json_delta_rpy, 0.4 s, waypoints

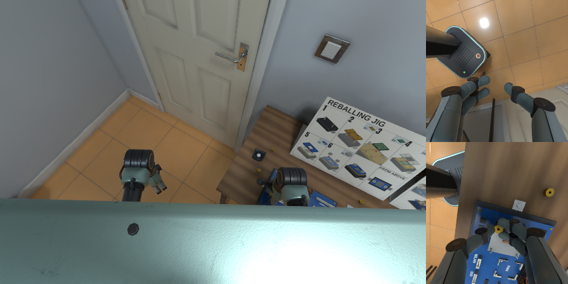R 281 -232 48, 0 0 -100, 98 -20 0, 4, tips 0 -12 145, 12 10 146, -12 9 146. L 306 231 82, -3 3 -100, 77 64 -1, 24, tips 0 21 145, 12 -20 147, -12 -20 146. Base. Camera 113 1 872, 44 1 -90, 3 -100 0

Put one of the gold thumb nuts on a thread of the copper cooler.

{"right": {"position": {"x": 1.6, "y": 2.0, "z": 0.5}, "rotation": {"roll": 0.0, "pitch": 0.0, "yaw": -53.1}, "grip": 0.00, "thumb": {"thumb_x": 0.0, "thumb_y": 8.4, "thumb_z": -3.4}, "index": {"index_x": 0.0, "index_y": -5.9, "index_z": -1.7}, "middle": {"middle_x": 0.0, "middle_y": -5.8, "middle_z": -2.0}}, "left": {"position": {"x": -0.1, "y": 0.5, "z": -0.1}, "thumb": {"thumb_x": 0.0, "thumb_y": 0.1, "thumb_z": 0.0}, "index": {"index_x": 0.0, "index_y": -0.2, "index_z": 0.2}, "middle": {"middle_x": 0.0, "middle_y": 0.3, "middle_z": 0.1}}, "base": {"forward": -0.1, "left": 0.0, "turn_left": 0.0}}
